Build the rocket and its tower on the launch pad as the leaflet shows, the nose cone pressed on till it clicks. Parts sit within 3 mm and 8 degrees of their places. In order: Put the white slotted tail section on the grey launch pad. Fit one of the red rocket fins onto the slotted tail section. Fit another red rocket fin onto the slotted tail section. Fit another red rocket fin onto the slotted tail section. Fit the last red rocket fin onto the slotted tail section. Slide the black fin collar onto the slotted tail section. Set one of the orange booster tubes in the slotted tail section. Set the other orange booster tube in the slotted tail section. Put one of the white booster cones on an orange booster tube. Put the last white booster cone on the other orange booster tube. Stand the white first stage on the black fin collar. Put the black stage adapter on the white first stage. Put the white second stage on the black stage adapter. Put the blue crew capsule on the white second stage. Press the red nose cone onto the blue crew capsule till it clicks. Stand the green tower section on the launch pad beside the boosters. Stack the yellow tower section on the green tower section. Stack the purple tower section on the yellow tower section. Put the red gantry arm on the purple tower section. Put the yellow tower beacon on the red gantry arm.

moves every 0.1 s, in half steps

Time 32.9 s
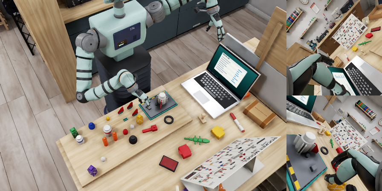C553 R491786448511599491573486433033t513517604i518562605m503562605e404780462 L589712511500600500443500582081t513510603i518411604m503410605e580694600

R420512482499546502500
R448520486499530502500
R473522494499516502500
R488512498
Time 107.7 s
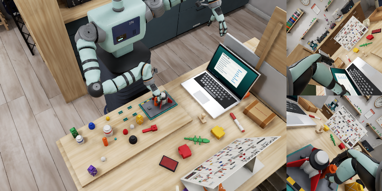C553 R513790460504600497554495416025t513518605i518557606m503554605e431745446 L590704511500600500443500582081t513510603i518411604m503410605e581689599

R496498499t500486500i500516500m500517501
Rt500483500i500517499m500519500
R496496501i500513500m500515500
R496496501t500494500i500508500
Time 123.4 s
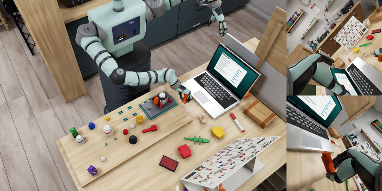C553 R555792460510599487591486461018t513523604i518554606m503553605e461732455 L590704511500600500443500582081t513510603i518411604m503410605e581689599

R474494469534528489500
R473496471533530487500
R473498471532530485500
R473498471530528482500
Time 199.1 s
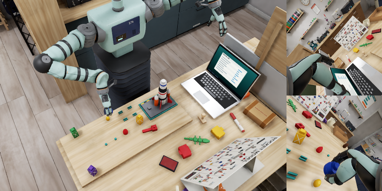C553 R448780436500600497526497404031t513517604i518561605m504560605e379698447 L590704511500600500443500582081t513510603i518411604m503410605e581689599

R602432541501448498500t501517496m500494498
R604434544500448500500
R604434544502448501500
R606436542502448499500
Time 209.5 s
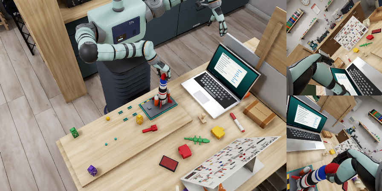C553 R522746466503600498589496455023t512520604i518556605m503553605e435680446 L590704511500600500443500582081t513510603i518411604m503410605e581689599

hold
R498498501
hold
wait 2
R496498499
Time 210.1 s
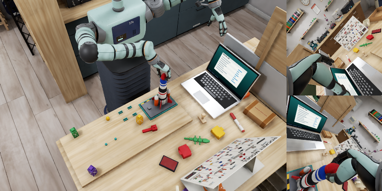C553 R522746466503600498589496455023t512520604i518556605m503553605e435681446 L590704511500600500443500582081t513510603i518411604m503410605e581689599

R494498498
hold
R496498501
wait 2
Rt503523493i499484495m501493497
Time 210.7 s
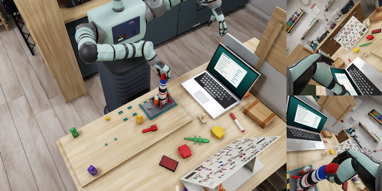C553 R521746466503600498589496455023t512520604i518556605m503553605e435681445 L590704511500600500443500582081t513510603i518411604m503410605e581689599

R496502501t504534486i499477490m501489495
R496504501t505535485i499475490m501488495
R498506501t505535484i500475489
R498510501
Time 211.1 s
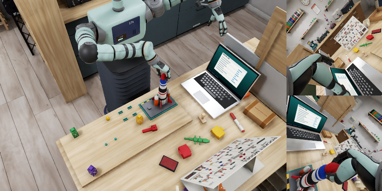C553 R521747466503600498589496455021t513521604i518556605m503552605e435681445 L590704511500600500443500582081t513510603i518411604m503410605e581689599

R496512501t504535485
R496514501t504533486i498476490
R498514499
hold
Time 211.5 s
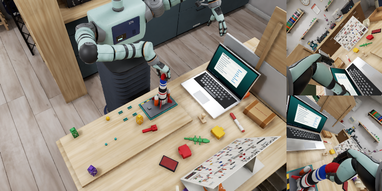C553 R521747466504600498589496455021t513521604i516556605m503552605e435682445 L590704512500600500443500582081t513510603i518411604m503410605e581689599

Rt504531487i501478491
R496506501
R496502501
R496498499
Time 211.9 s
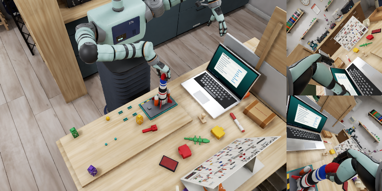C553 R521747466503600498589496455021t513521604i517556605m503552605e435681445 L590704511500600500443500582081t513510603i518411604m503410605e581689599

R496494501
hold
hold
hold
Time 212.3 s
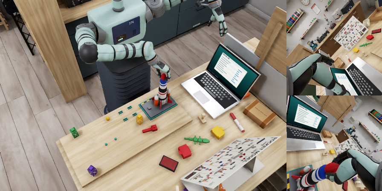C553 R521747466503600498589496455021t513521604i517556605m503552605e435681445 L590704511500600500443500582081t513510603i518411604m503410605e581689599

R498496501i500478492m500490496
Rt503531488
hold
Rt502526491i499481493m501491496
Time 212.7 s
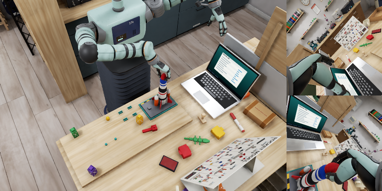C553 R521747466503600498589496455021t513521604i518556606m503552605e435681445 L590704511500600500443500582081t513510603i518411604m503410605e581689599

R496496501t501512498i499492498m501496499
Rt500499500i500501500m500501500
hold
R498496501t500499500i500502500m500502500
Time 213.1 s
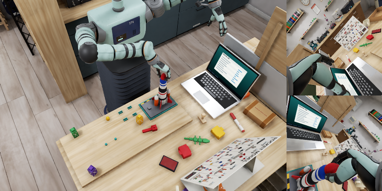C553 R521746466503600498589496455025t513518604i518558606m503553605e435681445 L590704511500600500443500582081t513510603i518411604m503410605e581689599

Rt500499500i500502500m500502500
Rt500497500i500504500m500505500
R496496499t500492500i500509500m500512500
R496488499t500488500i500513500m500516500
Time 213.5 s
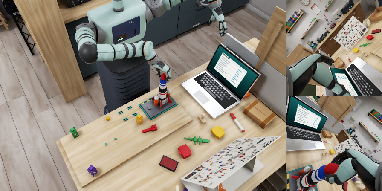C553 R521746466503600498589496455034t513515605i518562606m503559605e435681445 L590704511500600500443500582081t513510603i518411604m503410605e581689599

R496478501t500485500i500516500m501518500
R481466494500502500500t500486500i500515500m501516500
R460458486500504500500
R427472472500514500500m500506500
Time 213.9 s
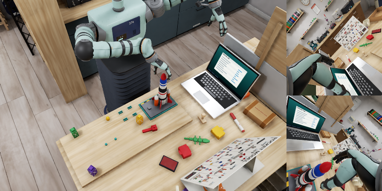C553 R518740464503600498588496453069t513498605i518581606m504579606e429677446 L590704511500600500443500582081t513510603i518411604m503410605e581689599

R398494459500530500500
R383512452500544500500
R380524449499554502500
R381530450501560502500
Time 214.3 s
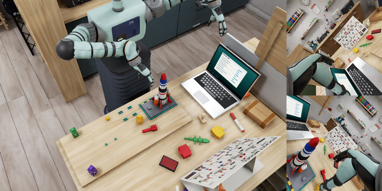C553 R494742454503600497570496429073t513497605i518582606m503582606e410675445 L589703511500600500443500582081t513510603i518411604m503410605e581689599

R385534453501562502500
R385538453499562502500
R383540452499562502500
R383542452499562502500e444514512
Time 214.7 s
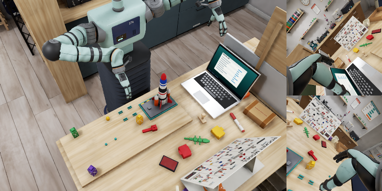C553 R469750443502600497531497405073t513497605i518582606m503582606e394679447 L590704511500600500443500582081t513510603i518411604m503410605e581689599

R385544453499562504500
R385544453499562504500
R385544451499562502500
R387546451499562502500
